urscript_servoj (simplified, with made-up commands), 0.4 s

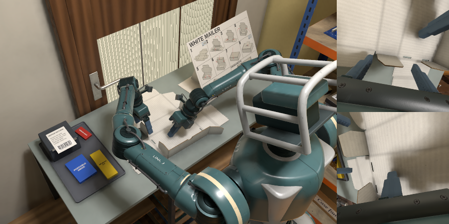R joints 97 26 -114 101 -91 37 -106, 478 14 20, 19 49 -85, 7 -87 -49, 0. L joints 94 14 -102 53 112 -89 -55, 559 96 59, -21 -12 -97, -98 4 21, 90. Torso joints 393. Base. Camera -204 578 1059, 54 -44 -72, -62 -78 1
right: servoj([1.6923, 0.4589, -1.9825, 1.7581, -1.5911, 0.6458, -1.8539])
right: rq_move(255)
left: servoj([1.6341, 0.2527, -1.7811, 0.9300, 1.9600, -1.5509, -0.9517])
left: rq_move(46)
set_torso([0.393])
set_base([0.000, 0.000, 0.0000])

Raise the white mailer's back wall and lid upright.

right: servoj([1.6279, 0.4363, -2.0078, 1.7116, -1.6375, 0.6015, -1.8549])
right: rq_move(254)
left: servoj([1.6373, 0.2979, -1.8196, 1.0422, 1.9672, -1.4953, -0.9016])
left: rq_move(23)
set_torso([0.392])
set_base([0.000, 0.000, -0.0006])
